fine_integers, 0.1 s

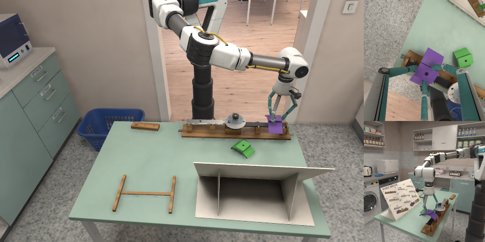R 463 167 124, 0 -1 -100, -45 -89 1, 43, tips 0 -27 198, 25 14 199, -24 14 199. Base. Camera 1171 -495 877, -74 22 -64, 34 94 -7
46252,16711,12359,30438,-7301,16,4267,0,-2656,19813,2493,1412,19910,-2414,1419,19915,0,0,0

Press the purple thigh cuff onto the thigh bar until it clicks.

43691,17633,9279,30446,-7064,-68,2778,0,-900,19340,-307,112,18910,386,19,18915,-7,1,0
